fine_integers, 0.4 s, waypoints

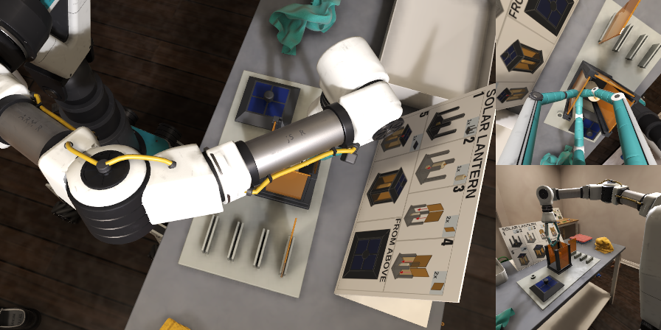R 614 -11 159, -2 1 -100, -99 -11 2, 0, tips 0 -7 199, 5 4 198, -3 3 199. Camera 644 -431 1027, -15 36 -92, 91 40 1
61424,-1114,15861,23304,-20913,-335,0,0,-673,19871,506,358,19813,-295,340,19906

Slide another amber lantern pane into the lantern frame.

61496,-1193,17061,23306,-20910,-339,0,0,-809,19894,627,417,19831,-411,400,19921
